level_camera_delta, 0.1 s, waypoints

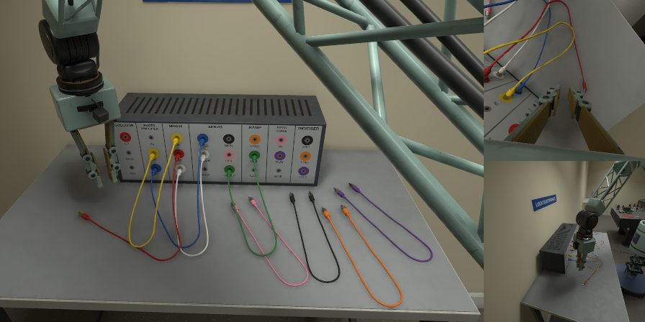R -345 514 715, -2 100 4, -82 0 -57, 22. Base. Camera 619, 0 55 84, 100 0 0

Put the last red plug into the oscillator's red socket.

R470523477500475501500 B500500500
